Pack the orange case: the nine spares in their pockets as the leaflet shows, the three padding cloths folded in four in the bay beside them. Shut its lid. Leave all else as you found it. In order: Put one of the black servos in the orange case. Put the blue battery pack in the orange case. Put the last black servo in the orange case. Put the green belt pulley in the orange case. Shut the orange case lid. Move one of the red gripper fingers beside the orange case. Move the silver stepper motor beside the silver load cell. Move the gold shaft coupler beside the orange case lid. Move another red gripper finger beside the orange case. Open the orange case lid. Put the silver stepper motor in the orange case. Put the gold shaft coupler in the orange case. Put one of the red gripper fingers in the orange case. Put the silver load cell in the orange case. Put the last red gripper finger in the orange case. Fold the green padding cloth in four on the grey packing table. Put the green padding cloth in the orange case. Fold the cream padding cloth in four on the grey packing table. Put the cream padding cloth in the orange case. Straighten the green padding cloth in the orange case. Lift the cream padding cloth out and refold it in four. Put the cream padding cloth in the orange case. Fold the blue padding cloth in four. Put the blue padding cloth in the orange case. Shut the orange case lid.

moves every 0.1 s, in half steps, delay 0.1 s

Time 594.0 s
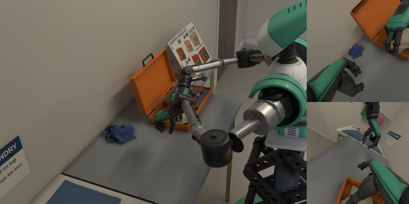C531 R522739613507598481452487413096t515489623i524605625m506605625r490540566l478539560e608690669 L498725565500600501581500442026t515473624i523432625m506433625r490460566l479461560e537674467

R505522496500488500500
R504528499
R504532499
R502530499500500500500e499506498
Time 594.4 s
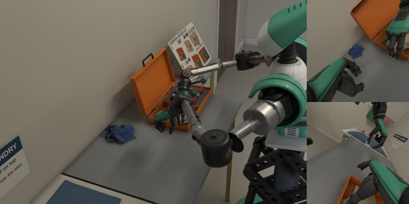C531 R524744612509598481458487410096t515489623i524605625m506605625r490540566l478539560e606692667 L498725565500600501581500442026t515473624i523432625m506433625r490460566l479461560e537674467

R500526500
R500518500
R500512500
R502506499
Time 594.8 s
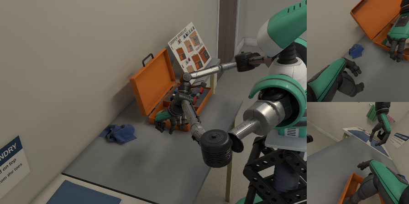C531 R524748612509598481458487410096t515489623i524605625m506605625r490540566l478539560e606693666 L498725565500600501581500442026t515473624i523432625m506433625r490460566l479461560e537674467

hold
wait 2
R500502500
R500504500
R498508501
